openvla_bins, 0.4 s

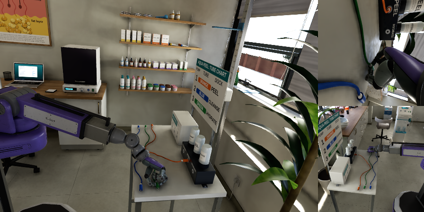R -8 357 841, 4 92 -39, 99 3 16, 0, tips 18 37 104, 19 60 104, 7 31 71, -8 28 65, -17 31 57. Base. Camera 1523, 9 -93 -37

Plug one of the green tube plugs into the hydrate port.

137 112 127 131 103 118 0 127 120 134 126 135 135 128 129 127 128 128 126 128 129 127 128 128 128
